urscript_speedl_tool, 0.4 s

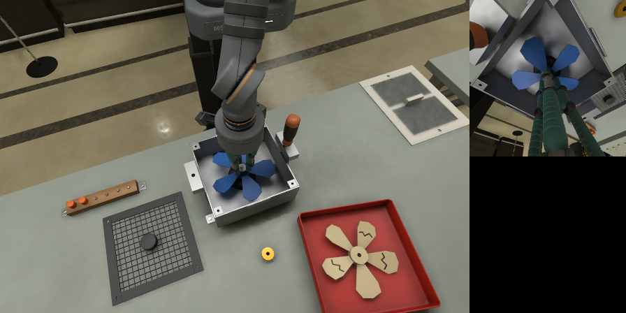R -7 615 327, 0 100 0, 33 0 -94, 21. Base. Camera 687, -4 86 50, 100 4 0

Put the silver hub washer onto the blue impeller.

speedl(in_tool([0.000, 0.000, 0.001, 0.00, 0.00, 0.00]), a=5)
rq_move(184)
set_base([0.000, 0.000, 0.000])
